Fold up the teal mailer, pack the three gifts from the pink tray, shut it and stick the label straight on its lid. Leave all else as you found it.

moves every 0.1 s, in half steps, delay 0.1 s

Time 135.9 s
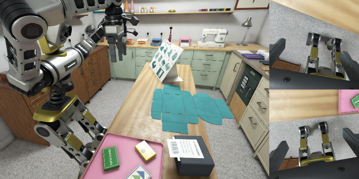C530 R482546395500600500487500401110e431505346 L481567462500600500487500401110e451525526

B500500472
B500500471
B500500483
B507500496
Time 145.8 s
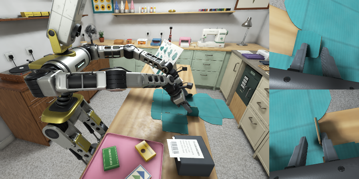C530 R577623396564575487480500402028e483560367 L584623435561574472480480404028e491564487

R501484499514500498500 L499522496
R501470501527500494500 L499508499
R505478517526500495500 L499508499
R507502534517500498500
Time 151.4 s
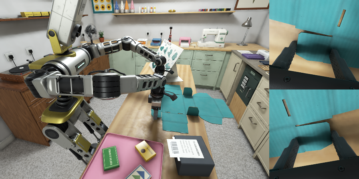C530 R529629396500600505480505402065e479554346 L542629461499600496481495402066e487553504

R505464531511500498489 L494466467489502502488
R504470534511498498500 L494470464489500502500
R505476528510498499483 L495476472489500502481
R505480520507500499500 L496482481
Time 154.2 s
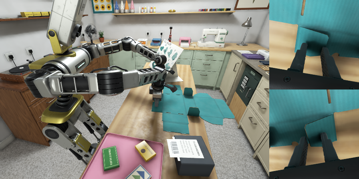C530 R532622411503598517481517403028e480554352 L539623446497598483481483403028e487552501

R493492457474500505500 L508492541526500495500e499480490
R495498474484500504500 L506498524516500496500e500488492
L503498509
hold
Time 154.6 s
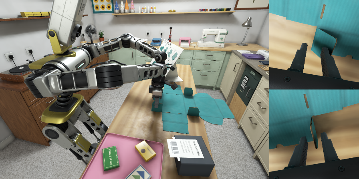C530 R530620403500600501480501402028e480550353 L541620454500600499481500402028e487547500

L500500500
hold
L500498500
L503478503
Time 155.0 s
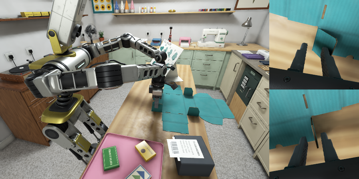C530 R530620403500600501480501402028e480549353 L541620455500600500481500402028e487547500

L505460506500502500500
L504468504
hold
hold
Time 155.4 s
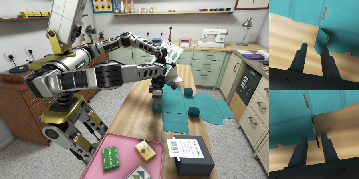C530 R530619403500600501480501402028e480549353 L541614455500600500480500402028e486545500

hold
hold
hold
hold
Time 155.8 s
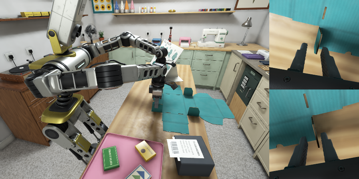C530 R530620403500600501480501402028e480550353 L541614455500600500480500402028e486545500

hold
R503504497492500474500 L503514497497498473500
R506508495488500449500 L503528494492498447500
R504504496489498439500 L499530493489498439500
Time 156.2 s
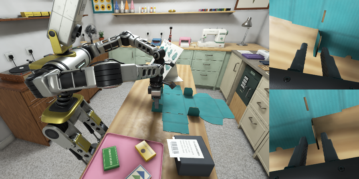C530 R531620403513599497480499402028e479548352 L542616455513599498481501402028e485544503

R504502496491498443472 L499528490488500443472
R503502497496500466500 L499518490490502466500
R500500500499500487500
L500500500
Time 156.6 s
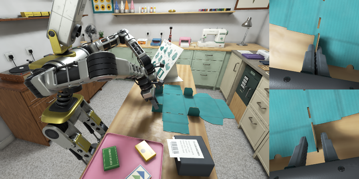C530 R531621402544589492481500402028e476540350 L542621453544589491481500402002e480542512

hold
hold
R497500500 L497500500
R483500499 L482500501
R465500500 L465500500e491508519
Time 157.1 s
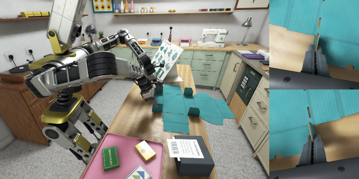C530 R531621402545589492481500402002e476540350 L541621453544589491481500402002e480542513

R449500501 L449500501e486508526
R440500504 L440502504
R433500502e490478495 L435500503500500500500
R432500500 L432500500
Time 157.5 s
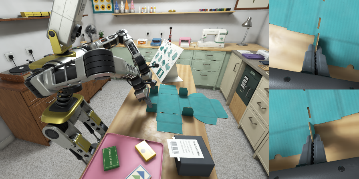C530 R521621402545589491481500402002e475537348 L531621454544589491481500402002e477543518

R433500502 L433500502
R436502502 L438502501
R446500501 L446502501
R458500501 L458500501500500500524
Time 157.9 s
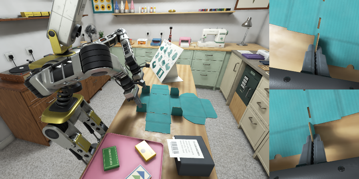C530 R507621403545589491481500402002e473533347 L517621454545589491481500402002e474542522

R476500501 L476500501
hold
hold
R501500499501500504500
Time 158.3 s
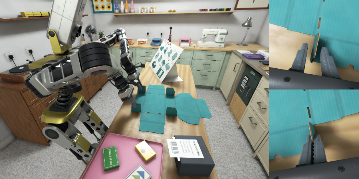C530 R501621403545589491481500402002e473533347 L511621454545589491481500402026e473542524

R509496497502500523500 L510494499500500494500
R517492498506500544500 L521488496499500487500
R526490495512502563500 L530486494496500481500
R530490494514502574500 L537488493495500480500
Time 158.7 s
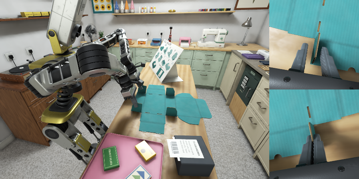C530 R503620403529595493481499402002e472534344 L513619454549587491481500402026e473542524

R530494494514500574500 L537492493495500480500
R524500497513500567500 L534496493496500481500e507506493
R516502499508500547500 L523500495499500487500
R507504499505498526500 L513500499499500493474
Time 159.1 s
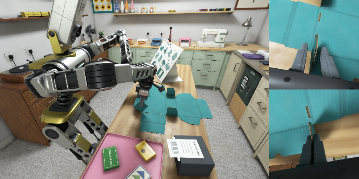C530 R509618401478597505481500402002e477546345 L521618452561579488481500402026e474544523

R503504500501498510500 L506500500
hold
R497504500500500503500
R497504500500500503532
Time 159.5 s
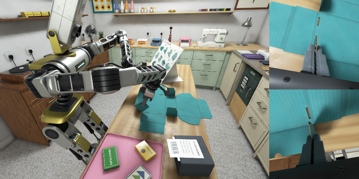C530 R510618401467594507481500402002e479550348 L522618452563577488481500402002e474545523

hold
hold
R500502500
R500500500500500500500
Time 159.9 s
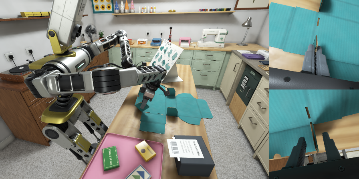C530 R510618401466594507481500402034e479551348 L523617452564576487481500402002e474545523

R500494500 L507506502505498520500e506500492
R501486499 L518512499510498546500e516494477
R501470499 L527518497513500564500e533504456
R501452499 L527522494515500571500e546520438
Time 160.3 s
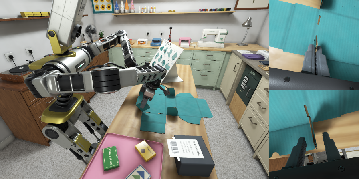C530 R510617401466594507481500402034e479550348 L524618452551585491482500402002e476544521

R502442496499500499510 L521526496513500573500
R503440492500500497500 L519530496513500567500
R508452471500500492500 L513526496510500548500
R516474438501500480500
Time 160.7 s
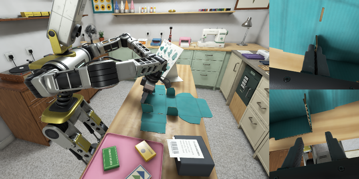C530 R510605400468594507481500402044e477544347 L530622451501600500481500402002e485550506

R521496414501502475500e462480424 L497506500499498487500
R523510407501502472500e457488422 L490494504494498459500
R524524412501500472500e457502425 L484488504491500440500
R521542420501500475500e463516434 L479488506490500433500
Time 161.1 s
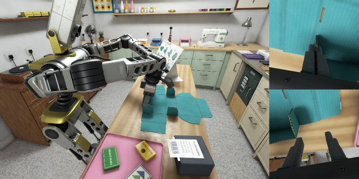C530 R514603384485599507481504402044e469540332 L529622451505600499481500402002e485549507

R516552433501500480500e469522447 L474488505489500439524
R511542454500500486500 L480494502493500466500
R508522476 L493492498497500494500
R503508492500500497500 L497476497502500528500e507510493
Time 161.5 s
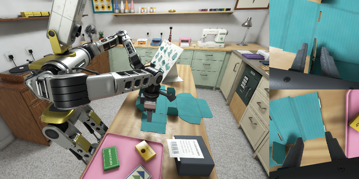C530 R518612370500600508482508402044e462544320 L525619452544589492481500402026e477545520

L495456494502502555500e519526482
R500500500 L492450480499504564500e529532467
L502466452493504551500
L514488424489502535500
